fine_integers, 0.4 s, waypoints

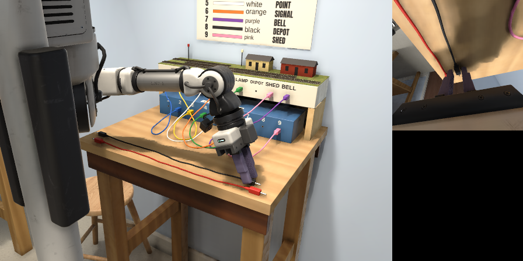R 566 -186 21, 0 -41 -91, 100 -1 0, 20. Base. Camera -59 -447 407, 77 50 -38, 55 -84 1
56628,-18594,2073,19931,19790,-4244,1981,0,0,0

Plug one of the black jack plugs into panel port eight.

56609,-18618,1663,19935,19798,-4233,0,-3,1,0
